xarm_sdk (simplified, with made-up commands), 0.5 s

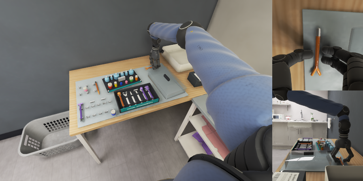R 992 -564 17, 0 -1 -100, -100 6 0, 20, tips 0 -22 159, 15 20 160, -15 20 160. Camera 133 -37 754, 63 -26 -73, -38 -93 0
arm.set_servo_cartesian([991.6, -564.4, 16.5, 179.8, -0.4, -93.5])
arm.set_gripper_position(112)
arm.move_thumb(0.0, -22.3, 158.6)
arm.move_index(15.2, 20.0, 159.6)
arm.move_middle(-15.2, 20.4, 159.6)

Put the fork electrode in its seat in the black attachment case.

arm.set_servo_cartesian([992.1, -564.6, 8.9, 179.8, -0.4, -93.4])
arm.set_gripper_position(104)
arm.move_thumb(0.0, -19.5, 158.5)
arm.move_index(15.2, 18.2, 159.6)
arm.move_middle(-15.2, 18.6, 159.6)
